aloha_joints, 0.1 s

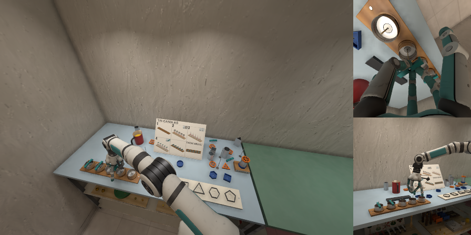R joints -62 69 41 6 61 -30, 398 702 954, -2 18 -98, 1 98 18, 12, tips 0 -13 146, 89 -29 145, 9 12 147, -8 12 147, -89 -29 145. Torso joints 748. Base. Camera 28 209 1709, 79 15 -59, 19 -98 0
[-1.089, 1.201, 0.717, 0.111, 1.070, -0.520, 0.08, 0.000, -0.013, 0.146, 0.089, -0.029, 0.145, 0.009, 0.012, 0.147, -0.008, 0.012, 0.147, -0.089, -0.029, 0.145, 0.748, 0.000, 0.000, 0.000]

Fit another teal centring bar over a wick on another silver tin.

[-1.088, 1.235, 0.687, 0.117, 1.076, -0.522, 0.00, 0.000, -0.005, 0.141, 0.089, -0.029, 0.145, 0.007, 0.005, 0.144, -0.005, 0.005, 0.143, -0.090, -0.029, 0.145, 0.748, 0.000, 0.000, 0.000]
